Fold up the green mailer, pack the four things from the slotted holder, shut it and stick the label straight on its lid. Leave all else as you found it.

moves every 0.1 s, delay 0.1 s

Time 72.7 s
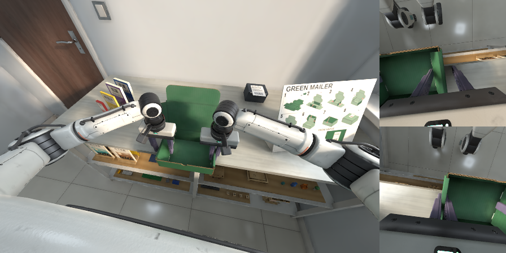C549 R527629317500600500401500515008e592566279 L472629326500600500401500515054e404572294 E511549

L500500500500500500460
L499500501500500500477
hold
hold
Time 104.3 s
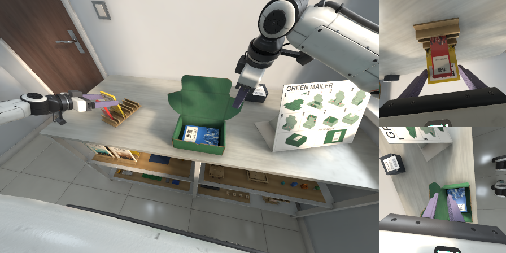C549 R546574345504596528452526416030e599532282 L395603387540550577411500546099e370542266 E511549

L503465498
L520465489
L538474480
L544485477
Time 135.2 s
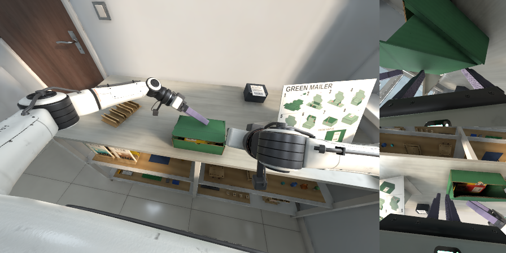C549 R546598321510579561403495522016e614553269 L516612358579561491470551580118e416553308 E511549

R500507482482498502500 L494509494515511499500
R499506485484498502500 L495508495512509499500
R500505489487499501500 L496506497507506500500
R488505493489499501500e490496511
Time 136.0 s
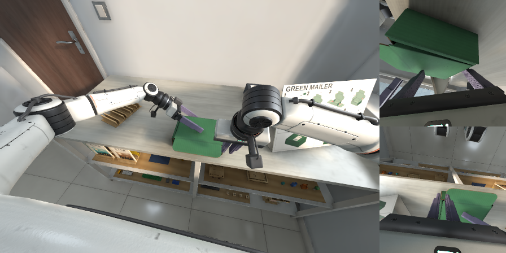C549 R533603311503597522402499518016e602551278 L513616355578562491486532594118e413556306 E511549

R457505502493499501500e463489520
R459503504496499501500e464495515
R456502506e460499513
R463501507
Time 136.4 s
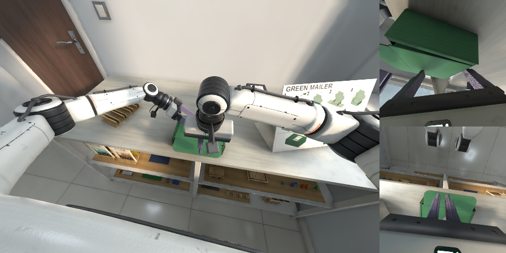C549 R513606312502599510401501517016e584549288 L513616355578561491486531594118e413556306 E511549

R479501505
R493506502498500502500
R499517500494500502500
R501524501491500502500
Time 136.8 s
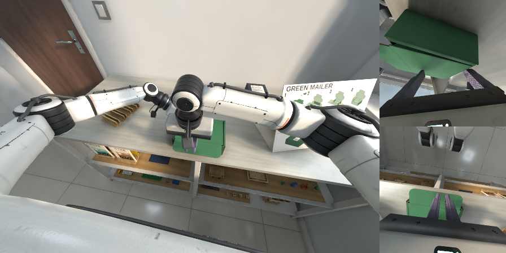C549 R502607314502600508401500517016e573549290 L513616355578561491486531594118e413556306 E511549

R500525500490500502500
R500524500490500502500
R500525500491500502500 L500500500
R500525499492500502500
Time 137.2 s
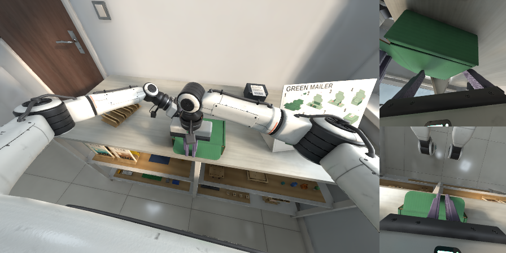C549 R502617314499600493401500517016e572555289 L513616355578562491486531594118e412556306 E511549

R500524499493500501500
R500517500495500501500
hold
hold
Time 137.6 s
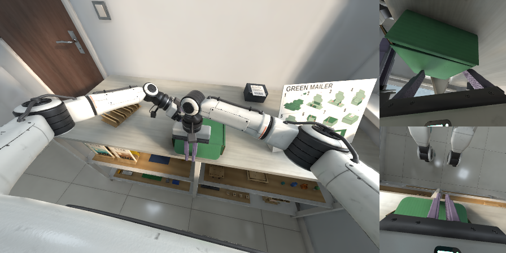C549 R502626314497598482401500517016e569560288 L513616355578562491486531594118e412556306 E511549

hold
hold
R501497503502500499500 L503497503494495501500e503493503
R502494506503500499500 L506494505487490502500
R502492507503500500500 L507492505485489502500
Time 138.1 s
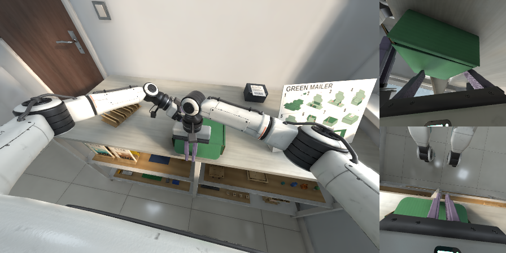C549 R502626314497598483401500517016e569560288 L513616356578562491483535592119e413555306 E511549

R502490508503500500500 L507493504485489502500
R502486512504500499500 L507493503487489501500
R502483516506501499500 L506494502488490501500
R503481518507501499500 L506495502487491501500
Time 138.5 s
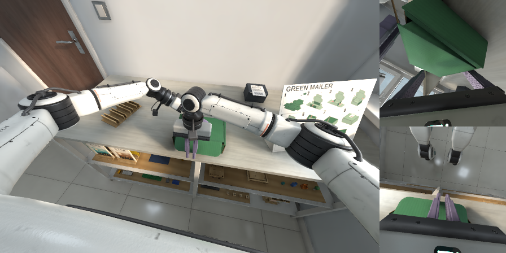C549 R503622316498599486401500517016e569558289 L516613359578562492467552579119e416553308 E511549

R503481518508500499500e502484504 L506495503487491501500
R502484517508500499500 L505496502490493501500
R502488514508500499500 L503497501494495501500
R502493515 L503498500496497501500
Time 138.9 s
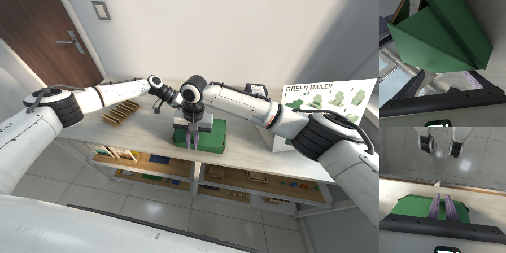C549 R504615323499600495402500517016e570552290 L517611361578561491458564564119e419552310 E511549

R502497516
R502503512 L501500497501501500500
R501507506 L500500496503502499500
R500506502 L500500497502502499500
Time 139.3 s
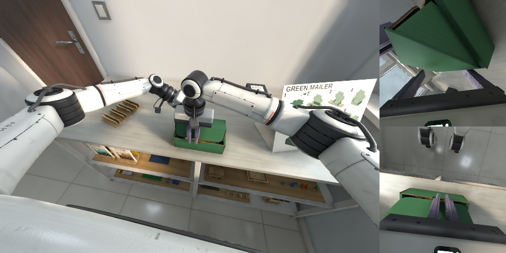C549 R505614328499600499402500517016e569551290 L518611361578562491456565562119e420551310 E511549

hold
hold
R500505501503500499500 L500501498505500499500
R500505501507500499500 L500502497511500498500e483499495
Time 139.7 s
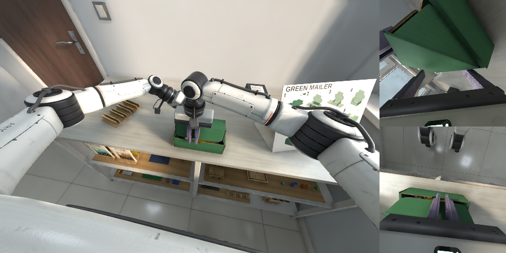C549 R505615329500600499402500517016e569552291 L517611361578562491458564564119e420552310 E511549

R500505501509500499500 L500503497514499497500
R500504501510500498500 L500503497514499497500
R500504502510500498500 L499506497514500498500
R500504502508500499500 L498508497514501499500
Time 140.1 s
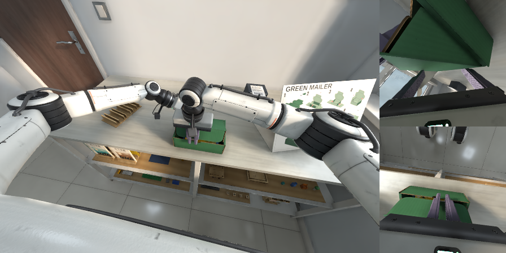C549 R505615329502599512402500517016e572552290 L518611361581558504459552575118e412552307 E511549

R500504501505499499500 L499507498512501499500
R500502500 L499505499509501499500
R499497495 L499504499508501499500
R500490488 L499504499508500499500
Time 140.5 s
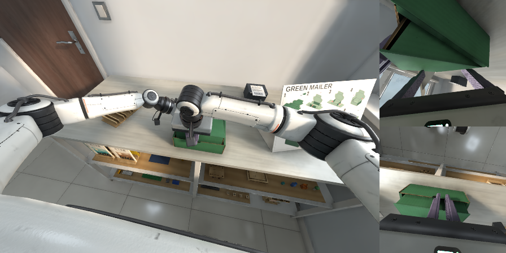C549 R505615329504598521401500517016e573552290 L518612360582555514461538584118e407555304 E511549

R508482482e514491499 L499503499509500499500
R518479478e523489497 L500504498510500499500
R529478481499500501500e532491493 L500505499512500499500
R538479486497500500500e536491490 L499506500513500499500
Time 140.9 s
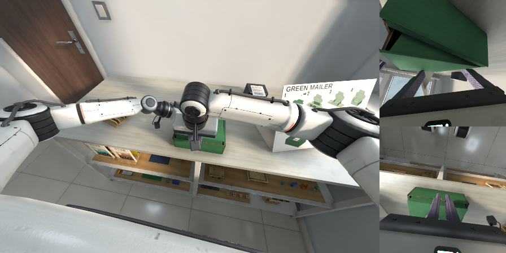C549 R508608321503598521401500517016e579549289 L518613359584551521461528588118e404557301 E511549

R542480489497500500500e537491487 L499505500514501498500
R543482491497500500500e538492484 L499505500514501498500
R543487492e536492482 L499505500509500499500
R538491493e531495482 L499503500505500501500
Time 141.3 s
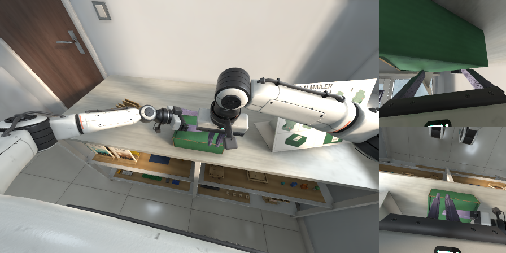C549 R526599316502598518401499516016e596545283 L518614359586542530463511592118e402563297 E511549

R522495496 L497492503
R507499499 L493479506e493480504
L485466508e486476500
L478466506e482477495
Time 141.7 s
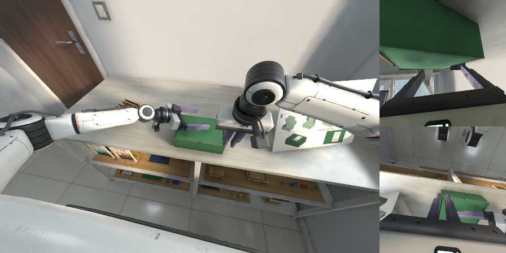C549 R536597314502598517401500516016e605544278 L516609360585541532462507592118e400560297 E511549

L485478503500500500500
hold
hold
L500500500
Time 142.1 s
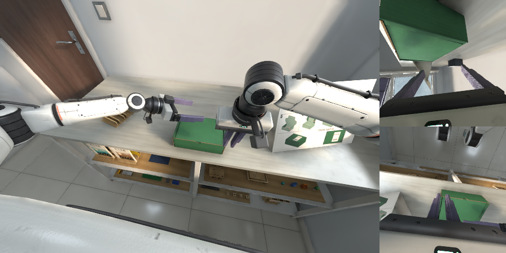C549 R537597314503598517401500517016e604544278 L510600362585542532462507592118e395554296 E511549

R500498500 L496499502502500501460
R500488500 L475494514511501509460
R497480504500500501500e498483503 L452489526520502517460
R481491522498500507500e490485508 L442486532524502521500
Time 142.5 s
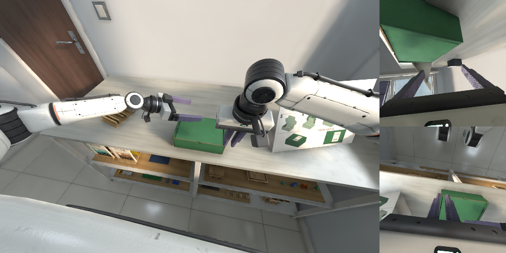C549 R536595314503599517401500517016e604543278 L505599365583544534463498593118e393551295 E511549

R466507539496500512500 L441488533525502521500e482479487
R472511534497500510500 L443488534525502521460
R484507519499500506500 L446486533526501522460
R493503507 L455485531526501523460
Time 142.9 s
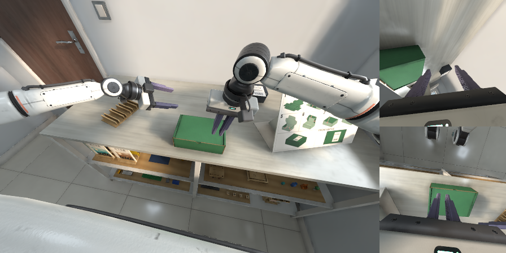C549 R526594326491599512402489517016e598541283 L480593379569553550474453584078e385542289 E511549

L465483531527502523464
R500500501 L469483531527502523500
L471483529526502522500
R500500500 L476485523522501518500
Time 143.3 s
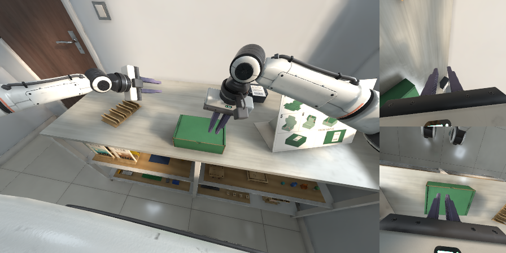C549 R524595328488599512402486517016e596542283 L462586392552549570500418557030e382539286 E511549

L483490516516501513500
L491495509508500507500
L497498503
hold
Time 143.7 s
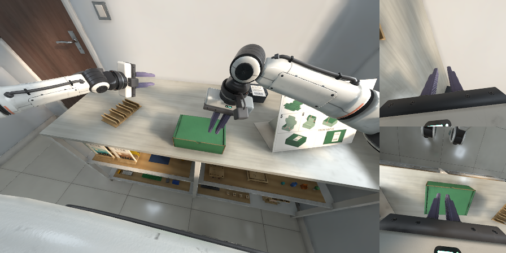C549 R524595328488599513402486517016e597542283 L454581400544541580520409536030e382540286 E511549

hold
B500500499
B501500493
B503500482
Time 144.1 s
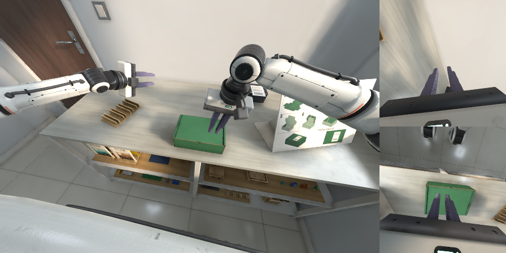C549 R524595328488599513402486517016e597542284 L454581400543541580519409536030e382541285 E511549

B505500469
L502501501 B508500457
R501500500 L502500501 B510499446
L502500501500501500500 B511499438
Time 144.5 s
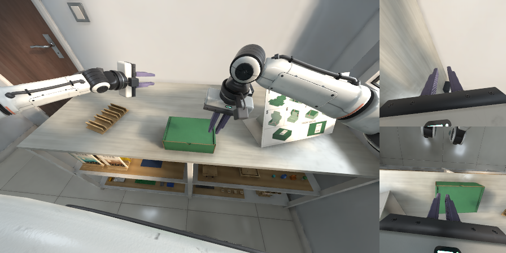C549 R524595328489599513402486517016e595542285 L455581400544541580519409536030e380541283 E511549

R502500500 B512499432
B513499429
L500500500 B514499427
B513500428
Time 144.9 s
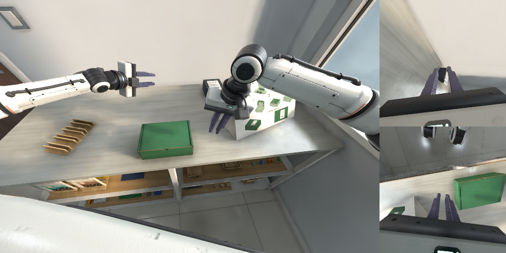C549 R525595328488598513402486517016e595542285 L455581400544541580520409536030e380540282 E511549

B512500431
B511499437
B510499445
B509500455
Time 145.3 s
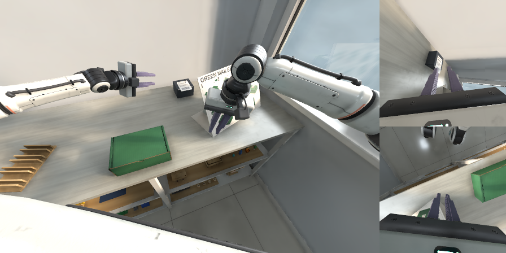C549 R525595328488598513402486517016e595542285 L455581400544541580520409536030e380540283 E511549

R499500500 B507500466
L498500500 B504500478
R499500500 L498499499 B501500490
hold
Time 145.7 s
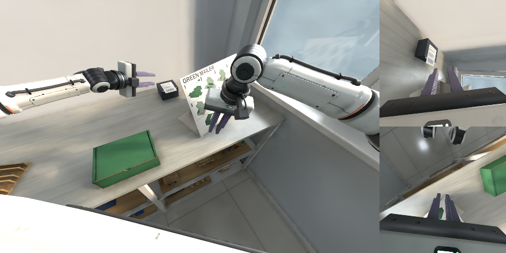C549 R524595328488598513402486517016e596542283 L455581400544541580520409536030e381540285 E511549

R499500500500500500500 L498500499
hold
R500500500 L501500500500499500500
hold
